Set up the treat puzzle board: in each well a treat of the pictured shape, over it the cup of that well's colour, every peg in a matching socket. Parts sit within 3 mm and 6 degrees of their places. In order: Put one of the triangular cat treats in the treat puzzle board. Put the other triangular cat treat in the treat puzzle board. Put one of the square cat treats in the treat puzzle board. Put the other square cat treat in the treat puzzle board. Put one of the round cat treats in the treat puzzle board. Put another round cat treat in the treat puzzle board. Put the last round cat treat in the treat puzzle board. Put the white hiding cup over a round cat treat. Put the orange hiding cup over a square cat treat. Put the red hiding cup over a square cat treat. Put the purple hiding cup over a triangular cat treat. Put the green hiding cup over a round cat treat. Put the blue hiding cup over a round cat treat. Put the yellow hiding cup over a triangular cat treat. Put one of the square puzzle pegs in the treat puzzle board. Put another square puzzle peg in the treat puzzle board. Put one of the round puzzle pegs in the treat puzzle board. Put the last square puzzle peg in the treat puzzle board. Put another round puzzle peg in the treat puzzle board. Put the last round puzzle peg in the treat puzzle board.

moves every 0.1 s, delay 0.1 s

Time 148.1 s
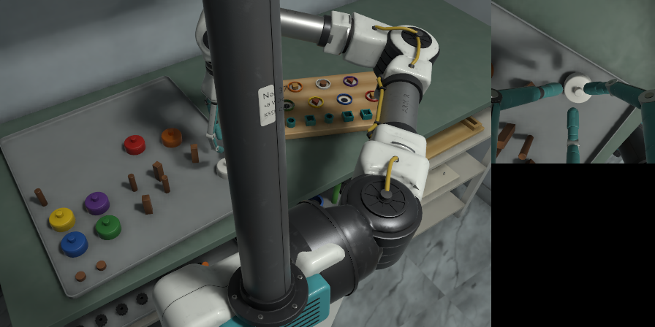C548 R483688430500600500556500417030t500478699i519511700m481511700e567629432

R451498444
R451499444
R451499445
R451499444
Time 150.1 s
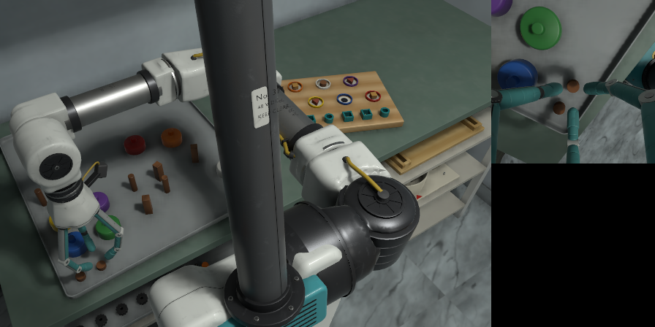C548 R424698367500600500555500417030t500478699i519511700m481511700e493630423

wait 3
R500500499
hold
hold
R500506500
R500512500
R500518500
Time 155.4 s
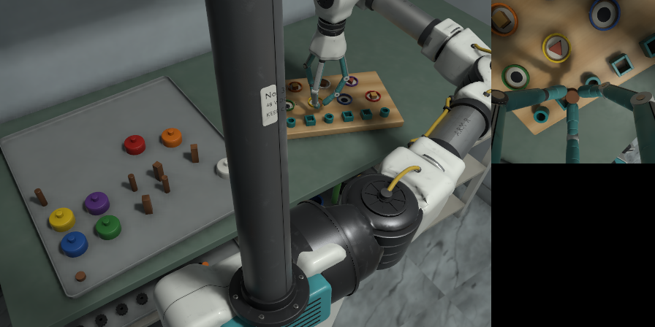C548 R547691474500600499556500417015t500485699i511506700m488506699e607633409

R549510541
R541513534
R528514522
R516514512
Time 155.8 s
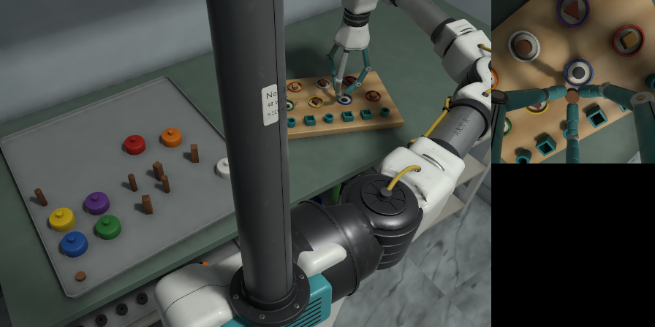C548 R564695488499600499556500417015t500485699i511506700m488506699e607633410

R507509505
hold
hold
hold
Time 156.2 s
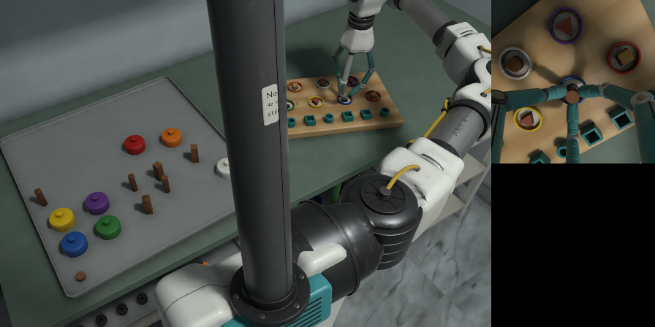C548 R566698489500600500556500417015t500485699i511506700m488506699e607634410

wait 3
R499498498
hold
Rt500503499m504499499
hold
hold
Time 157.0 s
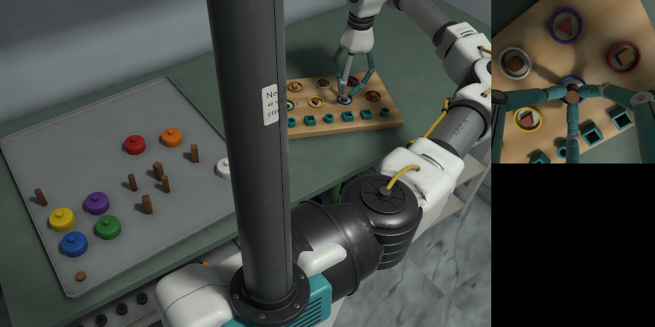C548 R566698489500600500556500417015t500485699i512506700m488506700e607634410

R500501499
R500504499
R500506499
R499505499t500502499i497498498m503498499
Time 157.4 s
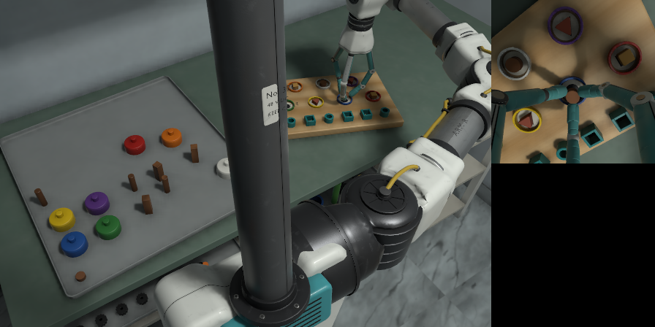C548 R566699489500600500556500417015t500485699i511506700m488507700e607634410

R499503499t500501500i499499500m501499500
R499502498t500499500i501500500m499500500
Rt500499500i501501500m499501500
Rt500498500i502501500m498501500
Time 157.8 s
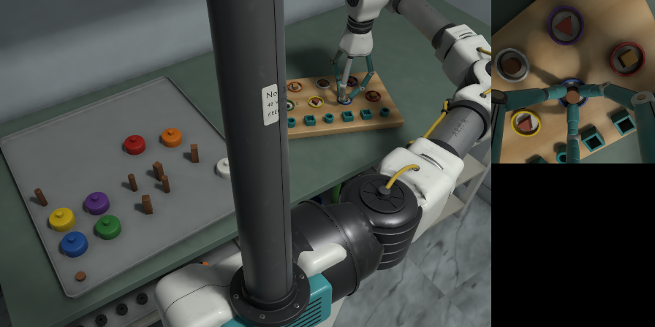C548 R566701490500600500556500417017t500484699i513507700m488507700e607635410

Rt500497500i502501500m498502500
Rt500496500i503502500m497502500
Rt500496500m496502500
Rt500496500m496503500
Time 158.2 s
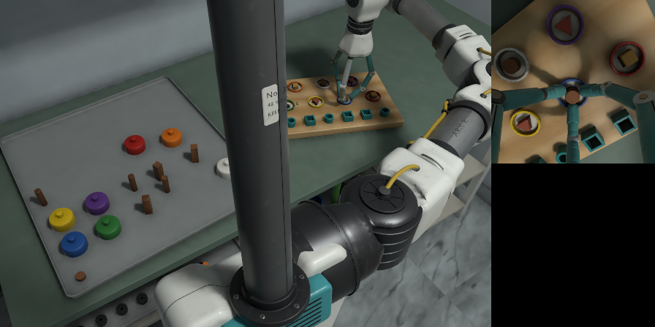C548 R566701489500600500555500417019t500483698i514508699m487507699e607635410

Rt500495501i503502501
R499498499m496503501
R498493498t500498501
R495487494t500499500i502501500m498501501
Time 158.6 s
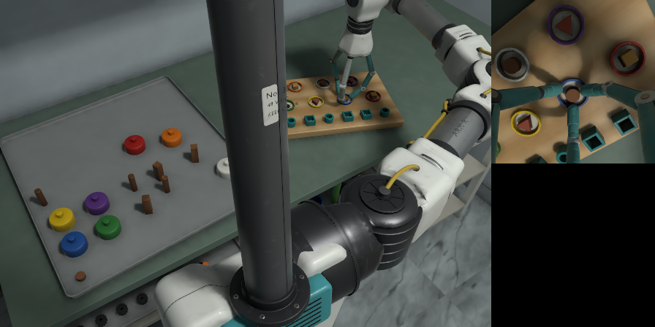C548 R566701489500600500556500417024t500478699i515508699m485509699e607635410

R484479485
R472475474500499500500i501501500m499500500
R459477463t500501500i502501500m498501500
R450482456500498500500
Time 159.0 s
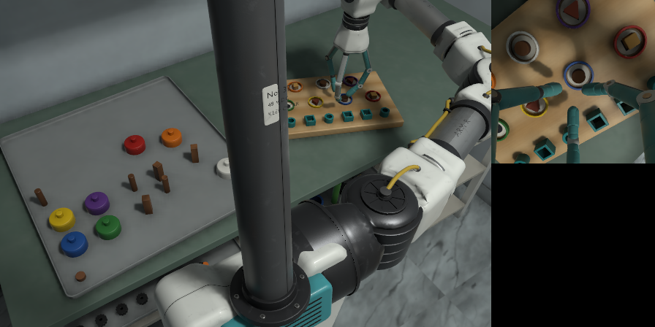C548 R560695485500600500556500417028t500478699i517510700m483510700e608634409

R446487452500497500500e498497502
R444491451e496496504
R443495450499497500500
R443497450499497500500
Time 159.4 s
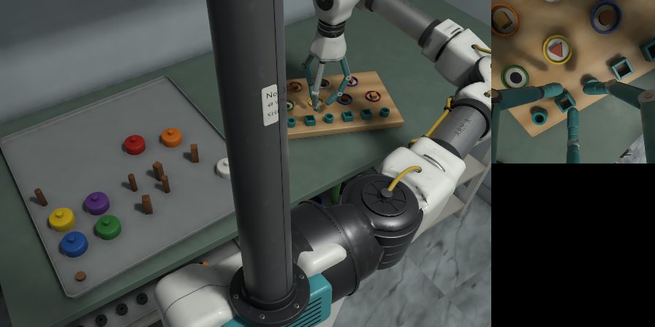C548 R543691470500600501558501419030t500479699i518510700m481511700e608633409

R443498449499497500500
R443499449499497501500
R443499449499497501500
R443499449499497501500
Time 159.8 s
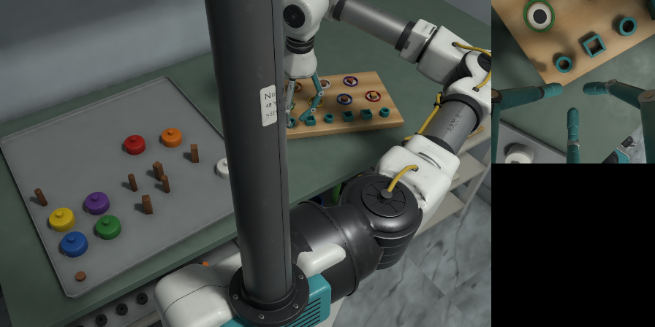C548 R525691455501600501561500421030t500479699i518510700m481511700e603632413

R443498450499497500500
R443499450500497500500e467496522
R443499450500497500500e462495523
R444499449e458496523
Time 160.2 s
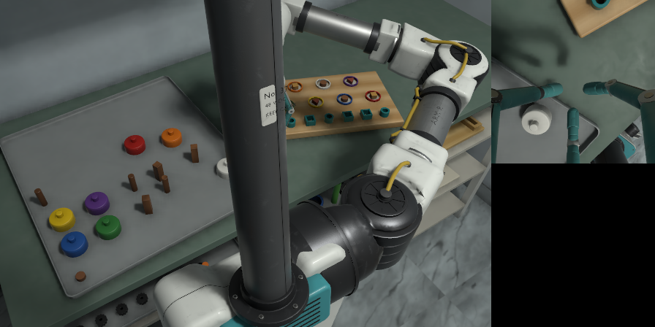C548 R504691437500600501564500423030t500479699i518510700m481511700e590631423

R444498449499497500500
R444499449499497500500
R443499450499497501500
R443499449500497501500
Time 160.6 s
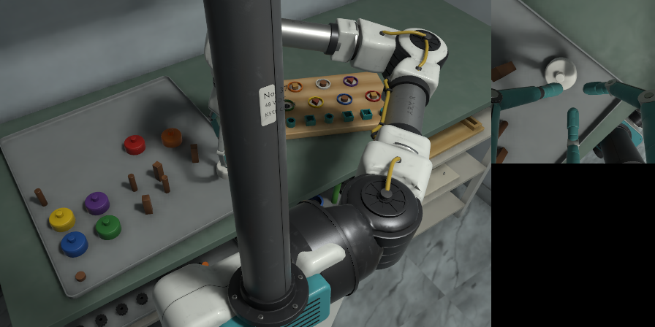C548 R488691424501600500566500425030t500479699i518510700m481511700e577631429

R443499449500497501500
R443499449500497500500e431496512
R443499450500497500500e430495508
R444499450e428494503
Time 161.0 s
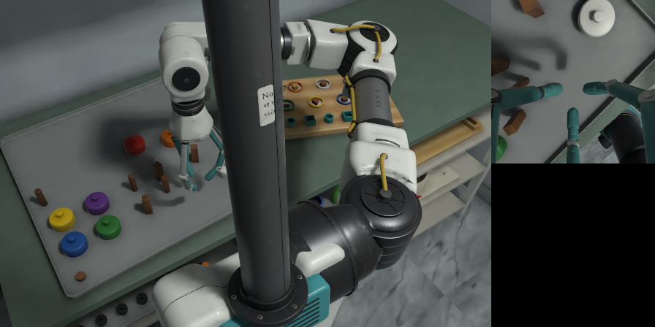C548 R470691408501600500568500427030t500479699i518510700m481511700e555630435

R444499449499497501500e430496499
R444499449499497501500
R443499450500497501500
R443499450500497501500
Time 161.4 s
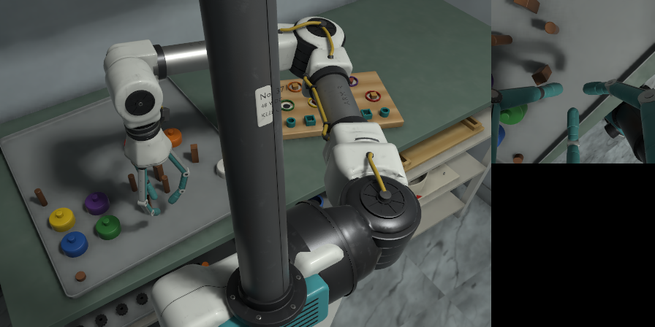C548 R449691390501600500571500429030t500479699i518510700m481511700e525628434

R443500449500497501500
R444501449500497500500
R445504450500497500500
R446507452
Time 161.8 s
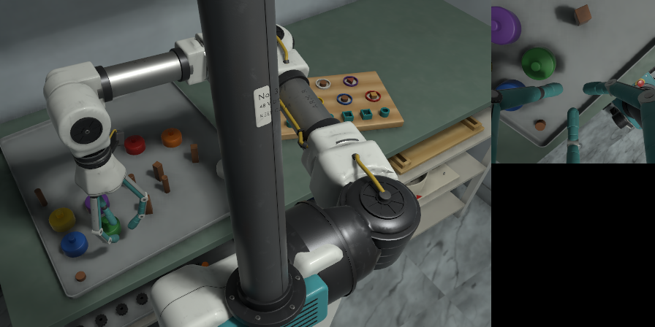C548 R431691375501600500573499432030t500479699i518510700m481511700e501627427

R452511457500498501500
R461514464500498501500
R473515475
R485514485
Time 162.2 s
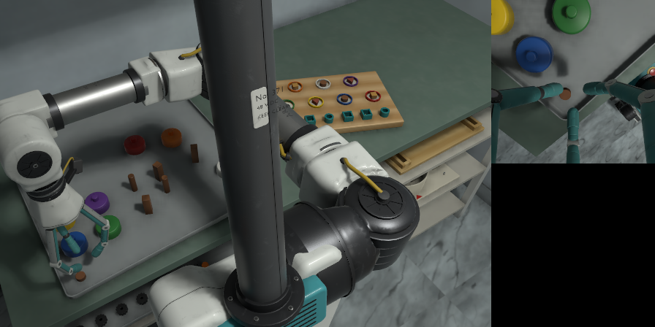C548 R417696363501600500574499433030t500479699i518510700m481511700e486628418

R493510493500499501500
hold
hold
hold
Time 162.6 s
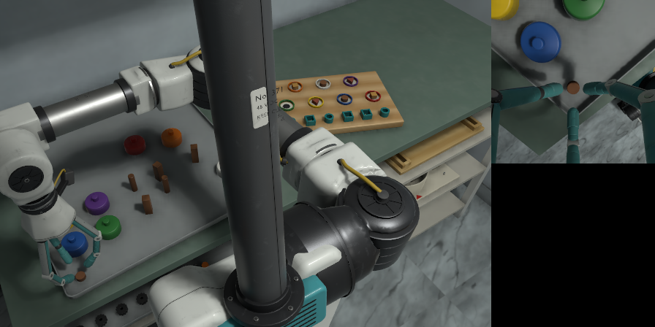C548 R415698362500600500575500434030t500479699i518510700m481511700e484630417

hold
R500499499
hold
hold
R500500499
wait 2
R501505499
R501511499
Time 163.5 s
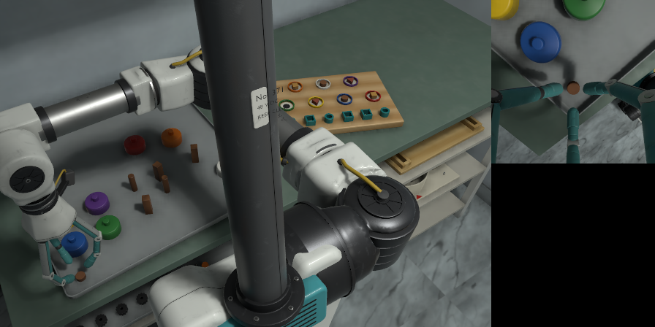C548 R415699362500600500575500434030t500479699i518510700m481511700e484630417

R501516499
R500518499
R500515498
R500511498t500502500i497499500m503498500
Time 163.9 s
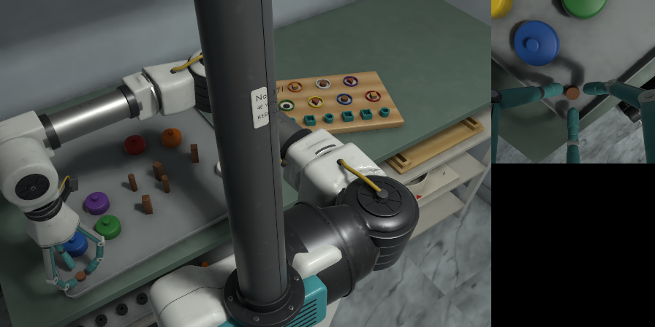C548 R416704362500600500575500434030t500479699i518510700m481511700e485633418

R499507498t500504500i495497500m505497500
R499504499t500504500
Rt500504500i496497500m505497500
Rt500504500i496497500m505497500
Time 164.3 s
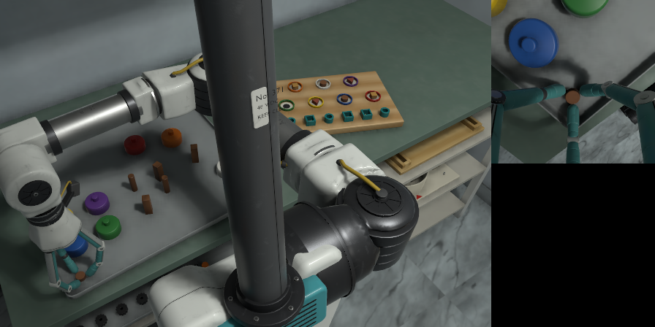C548 R416706362500600500575500434020t500483699i514508700m486508700e484634417

Rt500504500i495498500m505497500
Rt500501500i498499499m502499499
Rt500503499i495498498m505497498
hold
R500498499
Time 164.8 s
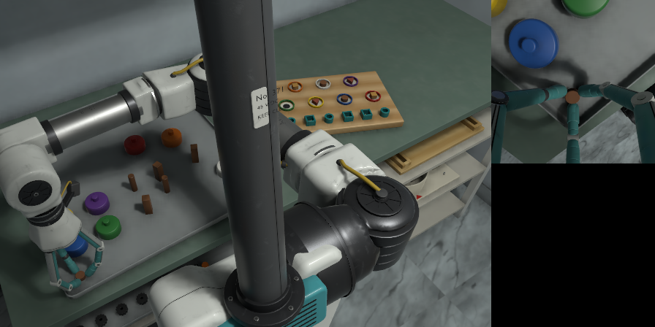C548 R416706362500600500575500434016t500484700i512507700m488507700e484634418

R500493499t500502499
R502485501
R508473507
R516463516
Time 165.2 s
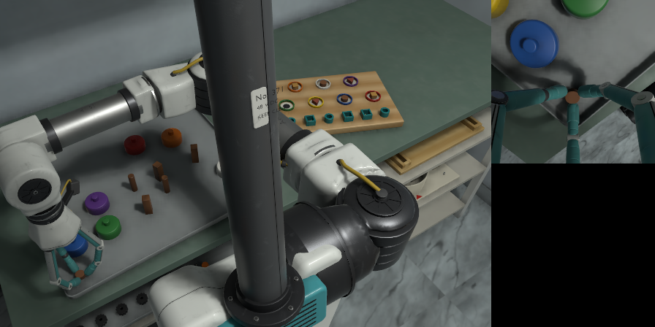C548 R416705362500600500575500434015t500485699i512507700m488507700e485633418

R527460528
R535462539
R543471546
R546478550
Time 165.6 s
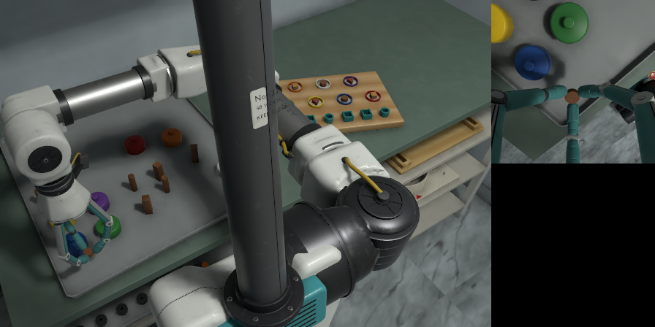C548 R423693370500600500575500434015t500485699i512507700m488507700e494627423

R548487552
R549492553
R549497553
R549499553i497497498
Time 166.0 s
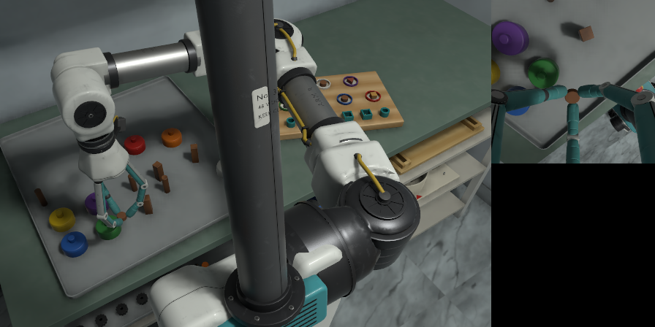C548 R438688386499600500575500434015t500485699i512507699m488506700e514626432

R549499554
R549499554
R549499554
R549499553e565502498
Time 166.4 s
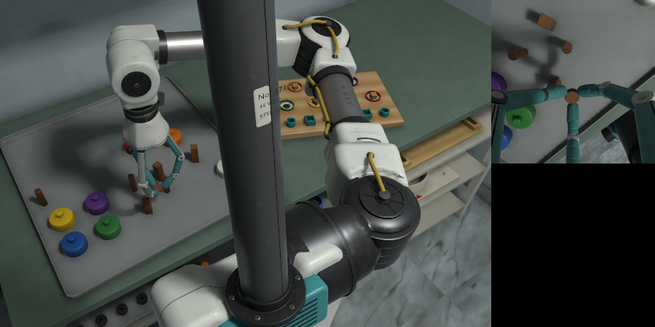C548 R454688404500600500575500434015t500485699i512506699m489506700e536628436

R549499553
R549498553
R549498554i496499499
R549499554
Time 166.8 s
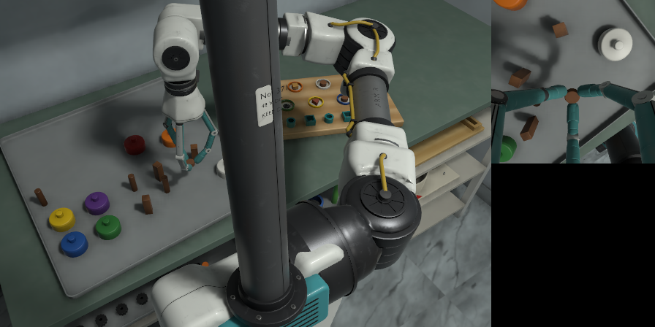C548 R472688424500600500575500434015t500485699i512506699m489506700e561629434

R549499554
R549499553
R549499553
R550499553
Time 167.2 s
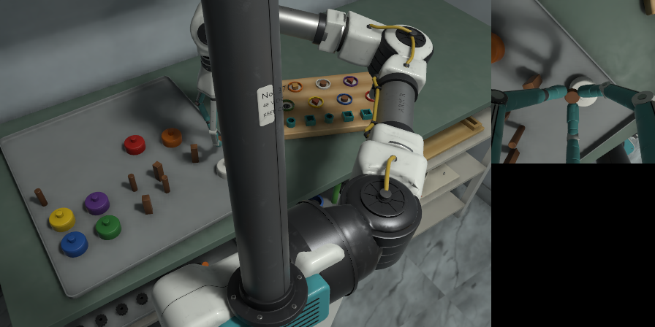C548 R488688441500600499575500434015t500485699i512506699m489506700e576631429

R550499554e532499486
R550499554
R549500554
R549503553
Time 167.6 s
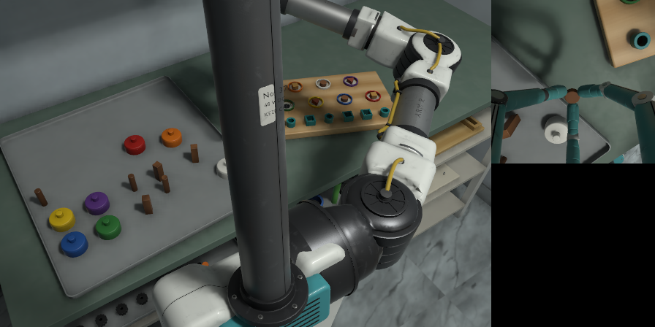C548 R504688459500600499575500434015t500485699i512506699m489506700e585631425

R548507552
R546511550
R540516543
R532519534
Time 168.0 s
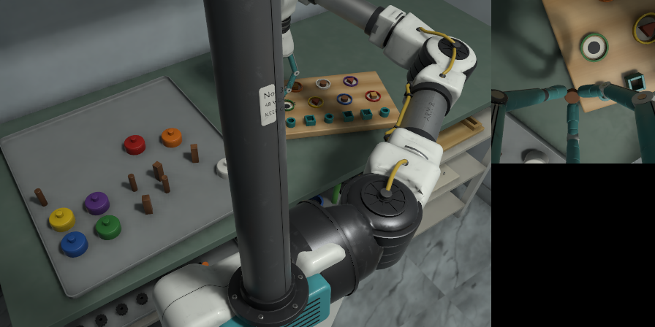C548 R517690474500600499575500434015t500485699i512506699m489506700e589632423

R521519522
R512517512
hold
R501505501
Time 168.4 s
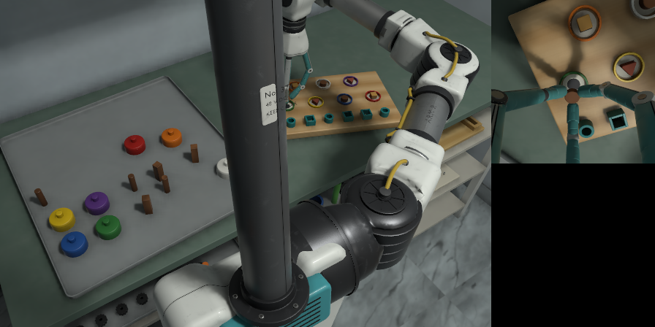C548 R526697484500600499575500434015t500485699i512506699m489506700e590634422

R500501499
hold
hold
hold
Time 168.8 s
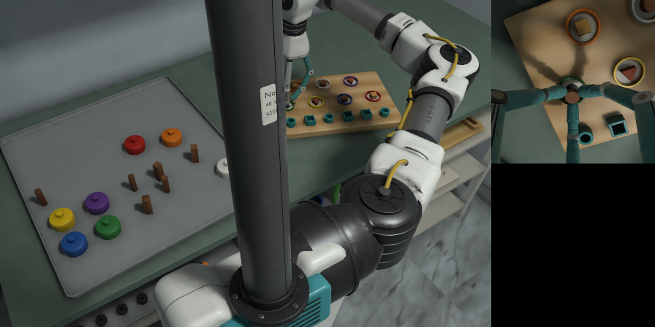C548 R526698484500600500575500434015t500485699i512506699m489506700e591634422

hold
hold
R499498498
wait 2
R499501499
R499504499
R499506499
R499506499i498499500m503498499
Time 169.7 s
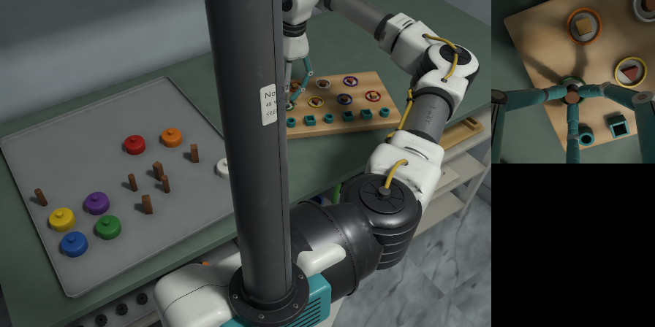C548 R526699484500600500575500434015t500485699i512506699m489506700e591634422

R500504499t500501500i499500500m501499500
R500502499t500499500i501500500m499500500
Rt500498500i501501500m499501500
Rt500498500i502501500m498501500
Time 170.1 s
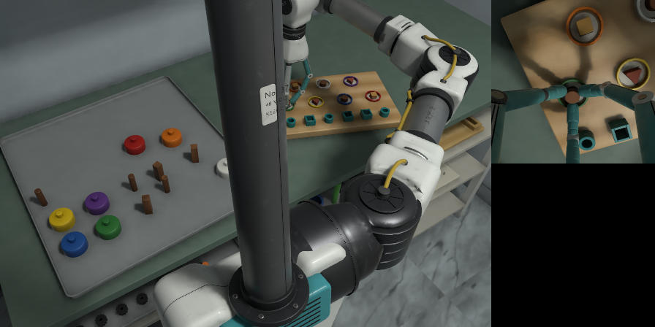C548 R526701484500600500575500434017t500484699i513507699m488507700e591635422

Rt500497500m498501500
hold
Rt500497500
Ri501501500
R499498498t500497501m498501500
R498493497t500498501m499501500
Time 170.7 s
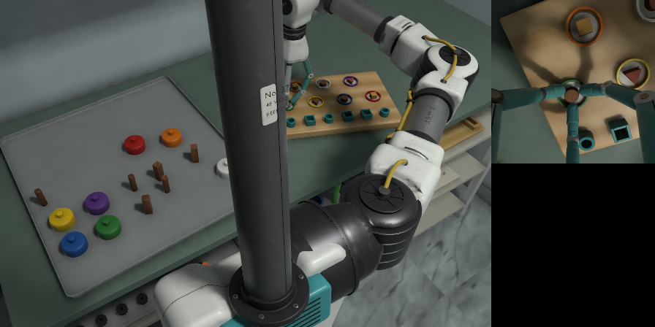C548 R526701484500600500575500434021t500481699i514508699m486508700e591635422

R496486494
R488478483t500501500i501500500m499501500
R478473470t500502500i501501500m498501500e500491500
R469474456
